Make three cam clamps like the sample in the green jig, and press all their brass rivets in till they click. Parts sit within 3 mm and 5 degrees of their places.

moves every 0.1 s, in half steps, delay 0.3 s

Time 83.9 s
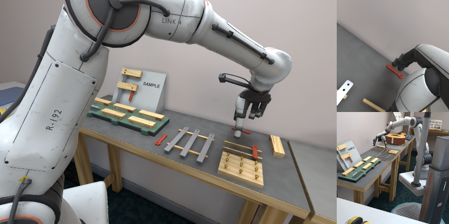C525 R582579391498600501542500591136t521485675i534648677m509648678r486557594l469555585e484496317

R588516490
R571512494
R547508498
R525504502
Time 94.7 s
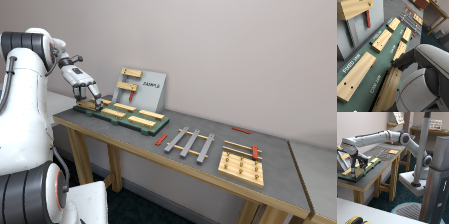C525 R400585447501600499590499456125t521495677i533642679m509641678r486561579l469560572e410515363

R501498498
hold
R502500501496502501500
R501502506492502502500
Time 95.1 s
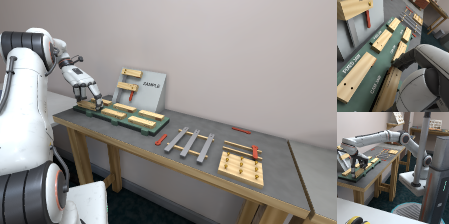C525 R400585447501600499590499456125t521495677i533642679m509641678r486561579l469560572e410515363

R501504506
R500506502
R500504502
R499504504
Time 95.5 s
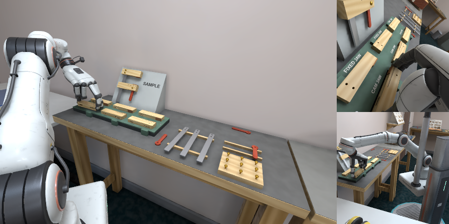C525 R400586448500600495590498456125t521495677i533642679m509641678r486561579l469560572e409518365

R500502502
R502502500
R503504495506500500500t502518503m501492501
R502508493512500499500
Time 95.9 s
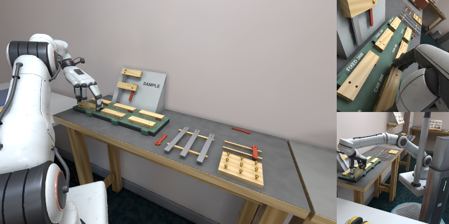C525 R400587449500600495590498456125t520495677i533642679m509641678r486561579l469560572e409521367

R500502494510500499500
hold
R502504500
hold
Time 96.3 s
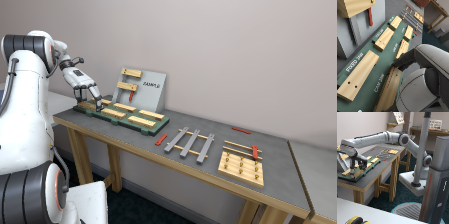C525 R400588448501600501589500455125t521495677i533642679m509641678r486561579l469560572e409516363

R501498498500500500500
hold
hold
hold
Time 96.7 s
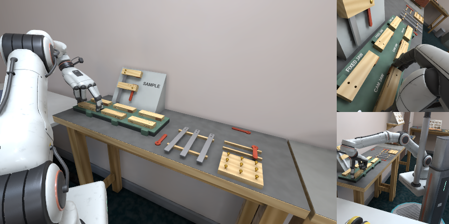C525 R400588448501600500589499455125t521494677i533642679m509641678r486561579l469560572e409516363

Rt501515502i499492502m500494500
Rt500506501i500497501m500498500
Rt500499500i500501500m500501500
Rt500499500i500501500m500501500
Rt500498500i500501500m500502500
Rt500498500i500502500m500502500
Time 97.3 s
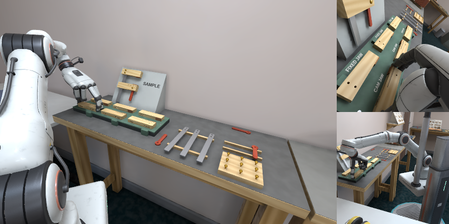C525 R400588448501600500589499455127t521494677i534642679m509642678r486561579l469560572e409516363

Rm500502500
Rt500499500r501500501l500500501
Rt500498500m500501500r501499502l499499502
R501494498
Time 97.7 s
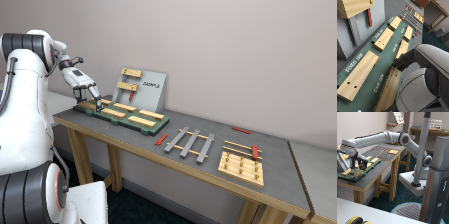C525 R400587448501600500589499455133t521491677i534645678m509644678r486561579l469560572e409516363

R502486500500500502500r500499502l500499502
R503476497r499499503l501500502
R507468496t501501500i500501499m500499499r499497512l503497511
R518464489t501507500i500496499m500493499l502497510
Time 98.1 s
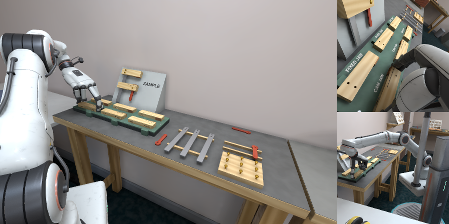C525 R400587448501600500589499455134t521489676i534644679m509645678r487560581l468559573e409516363

R531466482t501512500i500492499m500489500
R545474474t500511500m500487501
R558484467t500511500i500492499m500487500
R570492460t499512500i500489500m500488500
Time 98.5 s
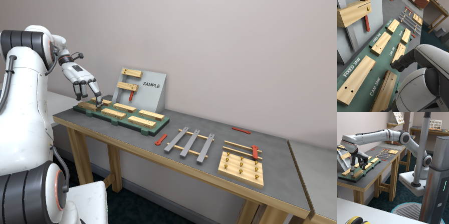C525 R401581447500600501589500455130t521491677i533641679m509643678r486557591l470556583e411514362

R576498456t500512500i500488500m500488500
R579500453t500511500i500488500m500488500
R579500453t500510500i500488500m500488500
R581500453t500509500i500488500m500488500
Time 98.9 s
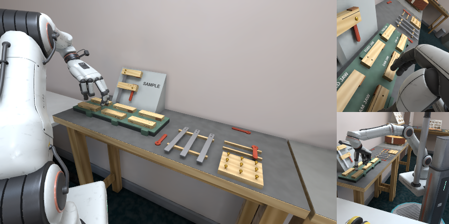C525 R414577441500600501590501456101t522506677i533630678m509626678r486557593l470555584e418503353

R579500455t500509500i500488500m500488500
R581500453t500509500i500488500m500488500
R579500453t500509500i500488500m500487500
R581500453t500510500i500488500m500489500
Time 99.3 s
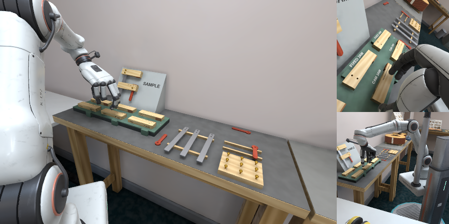C525 R431578431499600501590501456072t521519677i533614678m509611678r486557593l470555584e426493342

R581500455498502499500t500510500i500495500m500494500
R579500455t500510500i500495500m500497500
R579500455t500501499m500498499
R581498453t500506498i500493499m500496498r500500498l501500498
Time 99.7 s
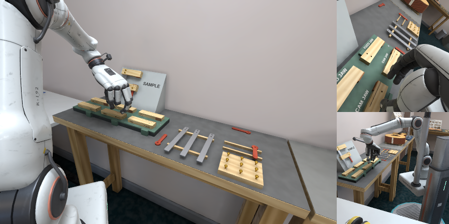C525 R449578421499600501590501455046t521530677i533599678m509596678r486557593l470555584e433487331

R579498453t500500499i500499500m499500500r500500501l501500500
R579500453t500508499i500498499m500498499r500500499l500500499
R577500456t501513498i499496499m500495499r500501496l500501497
R579500455498502499500t501518496i499492498m500492497r500500496l501500496
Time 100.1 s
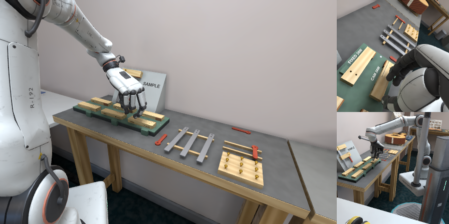C525 R466578412499600501589501455034t521537676i533593678m509592677r486557593l470555584e437484322

R581500455t500495502i500502501m500503502r500500502l500500502
R579500455t499489503m500507502r500500503l500500503
R579500455r500500503l500500503
R577498456i501502500r500500501
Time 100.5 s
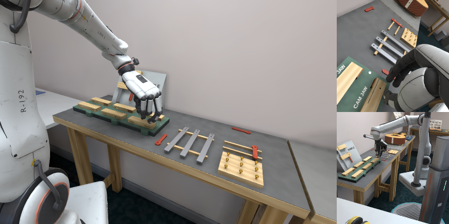C525 R484579402498600500589502455015t522551674i533588677m509587676r486557590l470556581e440482314

R579498455r500500501
R581500455
R581502453
R577504456500500498500
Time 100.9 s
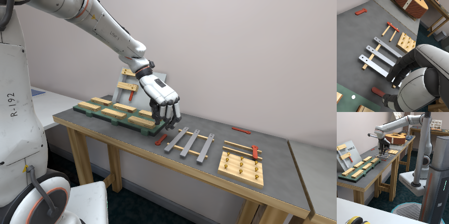C525 R501579392498600500589502454032t521540677i533593678m509593678r486557593l470556584e441481309

R576506458
R576512456
R570516460
R561516464
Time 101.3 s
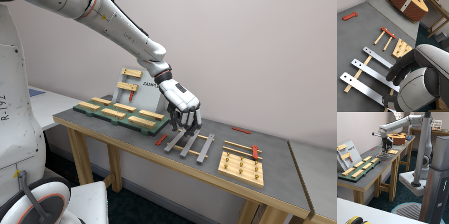C525 R518580383497600500589502455032t521540677i534593678m509594678r486557594l470556584e442481306

R548514471
R532510481
R522506488
R511502493
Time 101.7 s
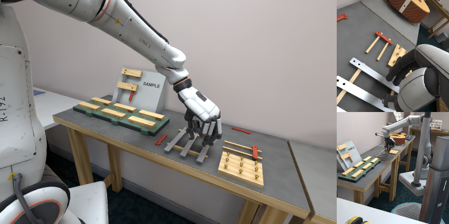C525 R534584374497600501589503454032t521540677i534593678m509594678r486557594l470556584e445481307

R503500497
hold
hold
hold
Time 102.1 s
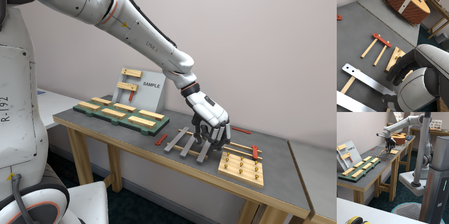C525 R539586372498600500589502454032t521540677i534593678m509594678r486557594l470556584e447481308

hold
hold
R498498499
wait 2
R500500498
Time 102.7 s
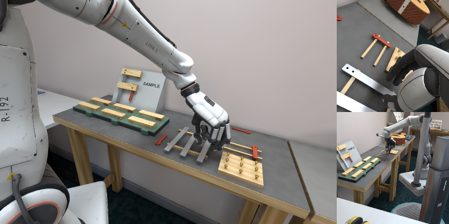C525 R539586372499600500589501454032t521540677i534593678m509594678r486557594l470556584e447481308

hold
R500502498
R500508498
R499516496
R499526496
R500528498
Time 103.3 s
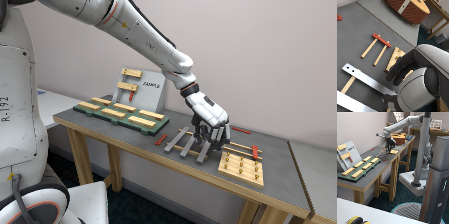C525 R539586372499600500589501454032t521540677i534593678m509594678r486557594l470556584e447481308

R500522498
R500512498
hold
R500500498
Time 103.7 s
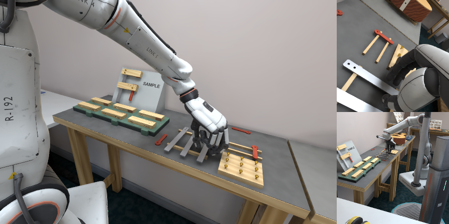C525 R539591372499600500589501454032t521540677i534593678m509594678r486557594l470556584e448482310

hold
Rt500506500i500496500m500495500
Rt500511500i500490500m500490500
Rt500513500i500489500m500488500
Rt500504499i499499500m500499500
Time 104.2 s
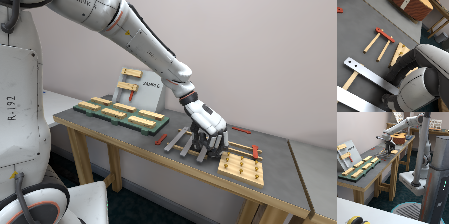C525 R539593372499600500589501454032t521540677i534593678m509594678r486557594l470556584e448482311

R500500498500502498500t502515495i498495498m499495497r500500498l500500498
Rt503529488i497488495m499488493r500500496l501500496
R500500498500500500500t504538484i497482493m499481491r500500496
Ri497481493r500500496l501501496
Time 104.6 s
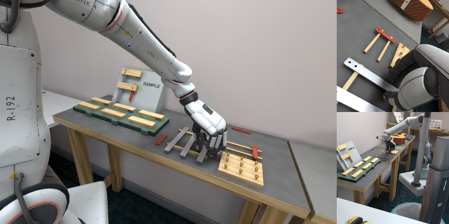C525 R539593372499600500589501454018t521547677i534586678m509586678r486557594l470556584e448482310

Ri497480493m499481491r500500496l501501496
Rr500501496
Rr500501496l500501497
Rr500501496l500501497
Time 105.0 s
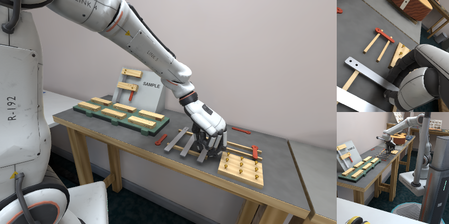C525 R539593372499600500589501454013t522551676i533586678m509586677r486557589l470556580e448482311

hold
R500496498r499501496l500501497
R500490498
R496482499
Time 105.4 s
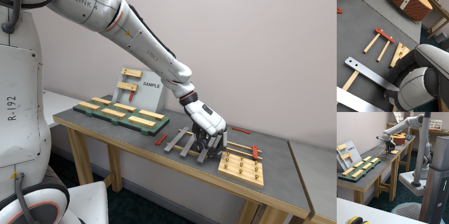C525 R539593371499600500589501454013t522551676i533586678m509585677r486558584l470558575e448482311

R485472500r500502498l500501499
R469464502
R448456505
R425456507502500500500
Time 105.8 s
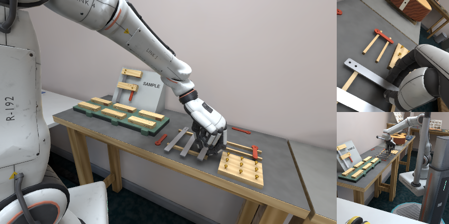C525 R538591372499600500589501454013t522551676i533586678m509585677r486558581l469558573e448482310

R403462510502498500500
R389472511
R382480513500498500500
R376486515
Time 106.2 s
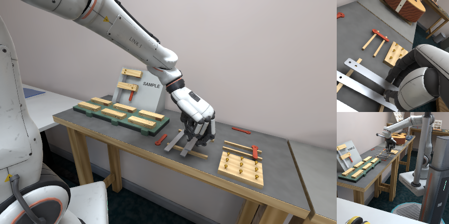C525 R525582373501600501589500454013t522551676i533586678m509585677r486560579l469559572e441481303

R371492514501498504500
R373496513503498503500
R373496513
R376494515501498504500
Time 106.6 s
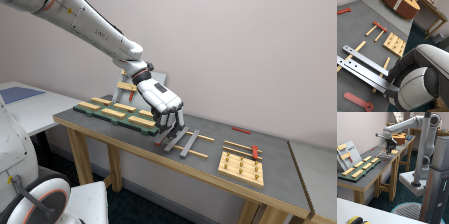C525 R495578377503600501589498455013t522551676i533585678m509585677r486560579l469559572e436481291

R376494515501496504500
R384500513501498504500
R405510509t502535485i498481493r499501500
R428520508
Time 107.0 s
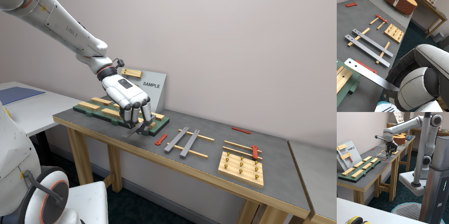C525 R470577379505600503590497456013t522551676i533585678m509585677r486560579l469559572e438481289

R450530505
R470536503
R486538501
R496532499
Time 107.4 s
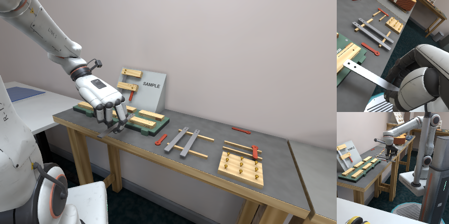C525 R450581382505600503590497456013t521550676i534585678m509586677r485561580l469559572e438480296

R500522498
R501512498
hold
hold
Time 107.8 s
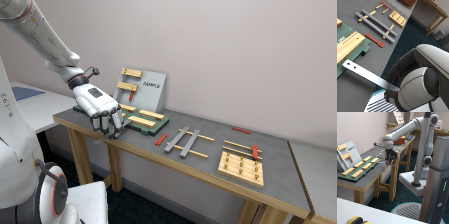C525 R448588382503600502590498456013t521550676i534585678m509586677r485561580l469559572e437480299

hold
R502500500
R502500501500502500500
R505502503500506500500
R505502505500508500500
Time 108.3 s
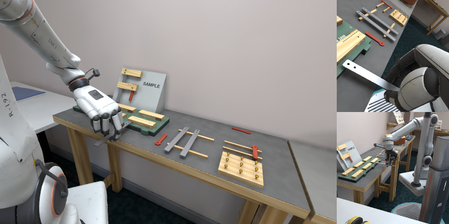C525 R448588382503600503590499456013t521550676i534585678m509586677r485561580l469559572e437480299

R506500507t504536485i496482493
R506498507
R506498507
R506498507
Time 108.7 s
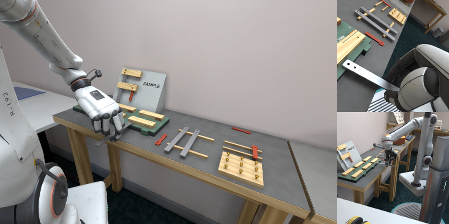C525 R449589383503600502588498453013t521550676i534585678m509586677r485561580l469559572e437481302

R503498505
R503498503
hold
hold
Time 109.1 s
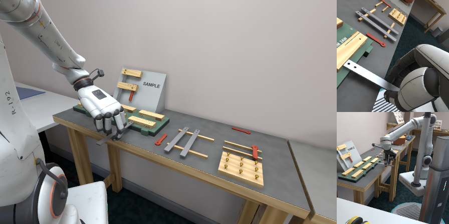C525 R450589385503600502588498453013t521550676i533585678m509586677r485561580l469559572e437481303

hold
R503498505500500500500
R507498511
R511498520498500500500
R515498527
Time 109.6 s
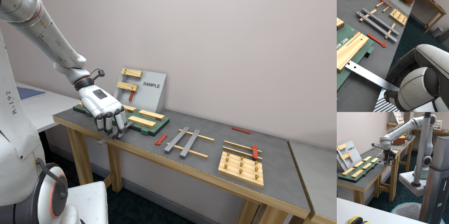C525 R450589385503600502588498453013t521550676i533585678m509586677r485561580l469559572e436481304

R519498534
R521498536
R522498538
R520496536
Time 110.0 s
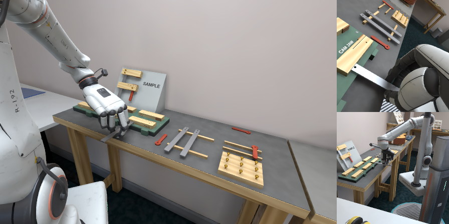C525 R452589390503600501588498453013t521550676i533585678m509585677r485561580l469559572e436481309

R516496531
R512498524
R510498516
R507498511
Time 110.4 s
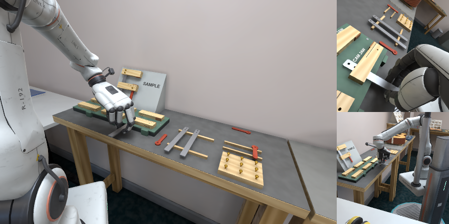C525 R456589399502600500588498453013t521550676i533585678m509586677r485561580l469559572e436482316

R503500505
R502502501502498500500
hold
R502500500t505535485
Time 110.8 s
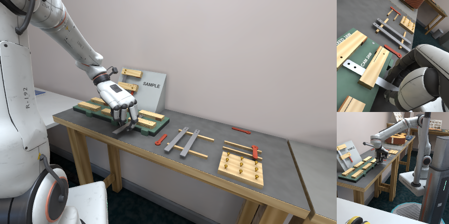C525 R459589403502600501588498453013t521550676i533585678m509585677r485561580l469559572e436483319

R500502500
R500502502
R502502501
hold
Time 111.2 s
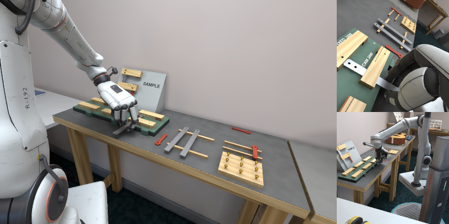C525 R459590403503600501589498454013t520550676i533585678m509585677r485561580l469559572e436483319

R502498501
R503494503
hold
R503496503
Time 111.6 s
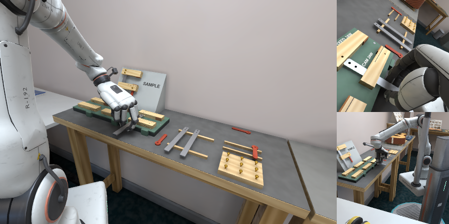C525 R459590403503600501588498453013t520550676i533585678m509585677r485561580l469559572e436483320

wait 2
R502496501
R502496500
R499496494
R496496491
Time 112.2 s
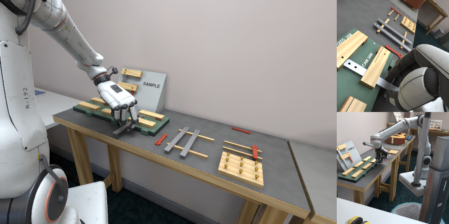C525 R459589403503600501588498453013t520550676i533585678m509585677r485561580l469559572e436483320

R495498489
R498498490
hold
hold
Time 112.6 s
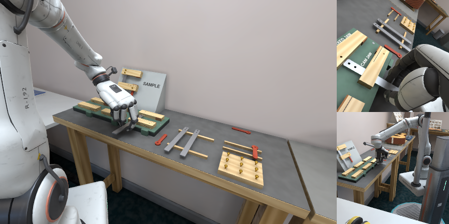C525 R458589402503600501589498454013t521550676i533585678m509585677r485561580l469559572e436483318

hold
R500498502
R503498503
R503498505
R504498507
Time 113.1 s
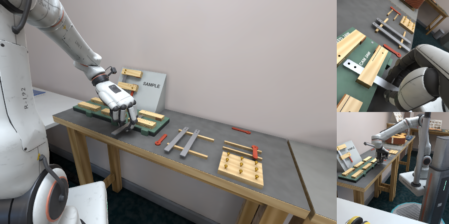C525 R458589401503600501589498454013t521550676i533585678m509585677r485561580l469559572e436483317

hold
R502500500
R501502498
R502504500
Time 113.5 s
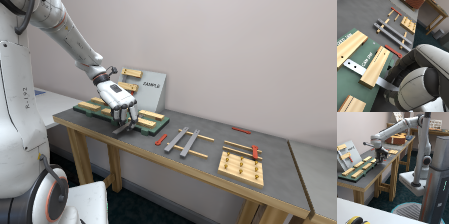C525 R458589403503600501589498454013t521550676i533585678m509585677r485561580l469559572e436483319

hold
R501502498
hold
R500500500
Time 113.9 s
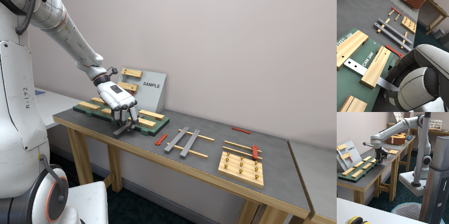C525 R459590403503600501589498454013t521550676i533585678m509585677r485561580l469559572e436483319

R500496500
R502494500
R502494501
hold
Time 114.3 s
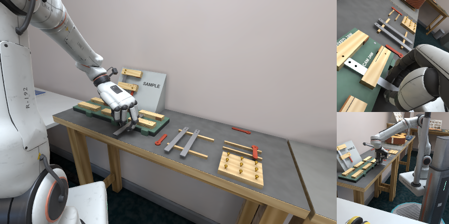C525 R459590403503600502589498454013t521550676i533585678m509585677r485561580l469559572e436483319

hold
hold
Rt502518494i499490496m499490496
Rt501500500i500499500m500499500
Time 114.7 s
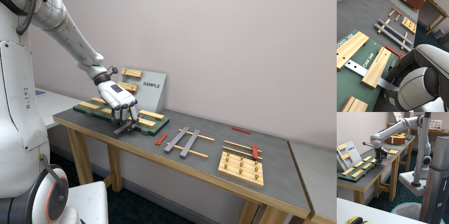C525 R459589404503600501589498454013t521550676i533585678m509585677r485561580l469559572e436483320

Rt500499500i500501500m500501500
Rt500499500i499502500m500502500
Rt500499500i500502500m500502500
Rt500498500i500503500m500503500
hold
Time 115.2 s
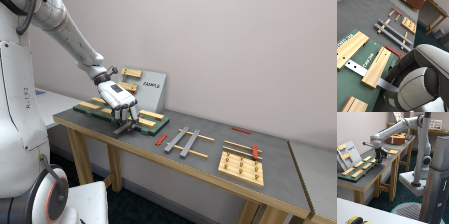C525 R459589404503600501589498454018t521547676i534587678m509587678r485561580l469559572e436483320

Ri500501500m500501500
R499498494t500498500r500499502l501497504
R497498488499500502500t500498500r500497509l500498504
R492500477499498502500r501498506l500497508
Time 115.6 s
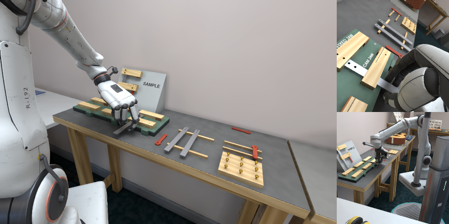C525 R459589404503600502589498454022t521546676i534589678m509590678r485561580l469559572e436483320

R490500468499496502500r501499504l500500505
R487498466497498505500r500500503l501500503
R491498473497498505500i500501500l501500502
R494498485r500500503l501500502
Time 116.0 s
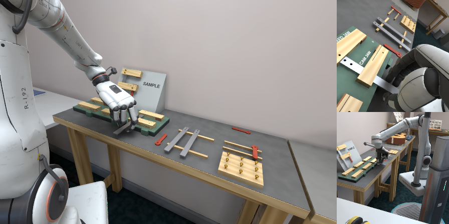C525 R457589400502600501589499455024t521544676i534589678m509589678r486558587l468556579e436483318

Rr500500503l501500502
Rr500500503l501500502
Rr500500503
Rt500504500i500496500m500495500r500499503l500499502
